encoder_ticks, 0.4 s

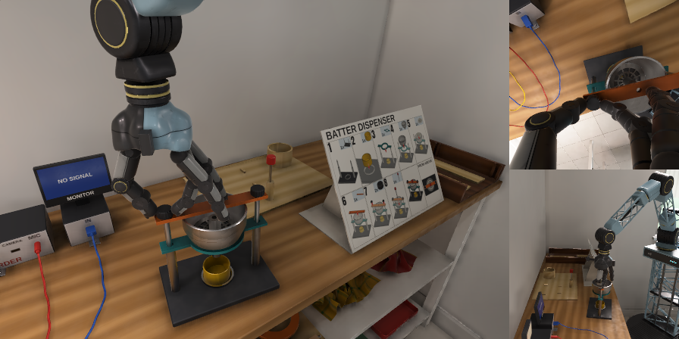R joints -19 38 -19 96 16 49 143, 759 64 221, -1 1 -100, -87 -49 0, 22, tips 0 -25 176, 30 97 176, 0 20 178, -30 97 176. Torso joints 547. Camera 465 406 520, 32 -82 -47, -93 -37 2
1837,2485,1833,3137,2234,2605,3677,22,0,-25,176,30,97,176,0,20,178,-30,97,176,547

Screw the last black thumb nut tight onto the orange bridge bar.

1837,2483,1832,3137,2231,2608,3674,8,0,-21,175,30,97,176,0,15,177,-30,97,176,547
